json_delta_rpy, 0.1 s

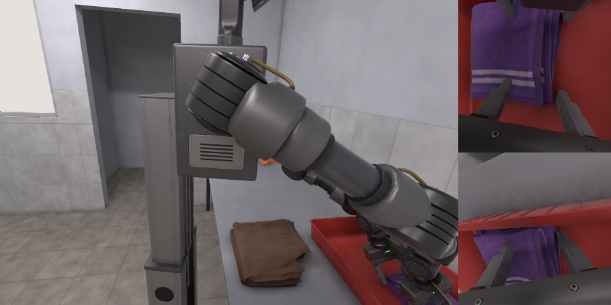R 657 -102 42, 40 9 -91, -89 -21 -41, 64. L 632 6 42, 43 -21 -88, -90 -5 -43, 64. Base. Camera 99 -607 638, -6 95 -30, 100 8 4

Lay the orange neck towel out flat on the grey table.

{"right": {"position": {"x": -1.8, "y": -0.5, "z": 1.7}, "rotation": {"roll": -0.1, "pitch": 0.4, "yaw": 0.0}}, "left": {"position": {"x": -1.9, "y": -0.4, "z": 1.8}, "rotation": {"roll": -0.2, "pitch": 0.4, "yaw": 0.0}}}
